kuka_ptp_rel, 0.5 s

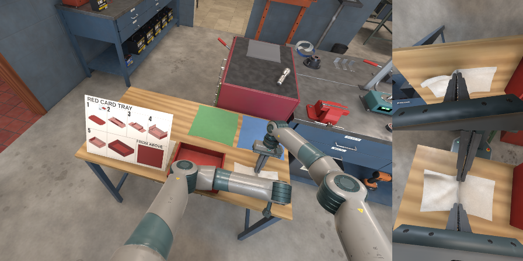R joints 80 1 -104 33 -74 90 -153, 702 -72 817, -32 -1 -95, -7 100 1, 3. L joints 61 6 -83 96 36 -95 89, 603 -82 818, 42 1 -91, -7 100 -2, 3. Torso joints 727. Base. Camera 181 174 1650, 62 12 -78, 29 -95 8

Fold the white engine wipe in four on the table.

R: PTP_REL {A1 2.36, A2 2.94, A3 0.76, A4 6.29, A5 0.70, A6 0.25, A7 4.48}
R: GRIP(4.2)
L: PTP_REL {A1 2.03, A2 0.29, A3 0.92, A4 2.14, A5 2.32, A6 -1.95, A7 -0.93}
L: GRIP(1.7)
